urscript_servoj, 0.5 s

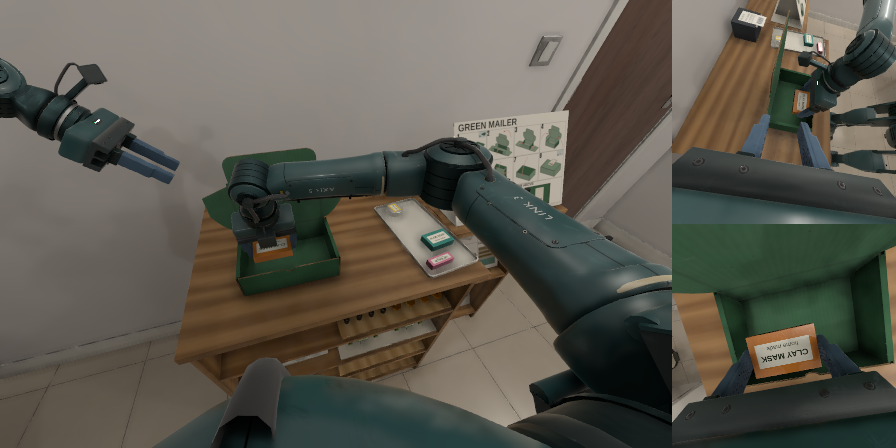R joints 87 10 -94 86 -107 82 -103, 503 25 96, 26 1 -97, 2 -100 0, 84. L joints 81 38 -55 65 112 -92 -59, 571 178 279, 1 -72 -70, -100 -1 0, 39. Torso joints 364. Base. Head -15 42. Camera 110 -22 498, 72 -19 -67, -26 -97 0
servoj([1.5190, 0.1710, -1.6365, 1.4966, -1.8716, 1.4270, -1.8047]) # right
rq_move(60) # right
servoj([1.4198, 0.6663, -0.9588, 1.1361, 1.9538, -1.6099, -1.0294]) # left
rq_move(164) # left
set_torso([0.364])
set_base([0.000, 0.000, 0.0000])
set_head([-0.2614, 0.7340])

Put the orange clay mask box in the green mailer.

servoj([1.4016, 0.1354, -1.7224, 1.4208, -1.9747, 1.3120, -1.7814]) # right
rq_move(27) # right
set_base([0.000, 0.000, 0.0001])
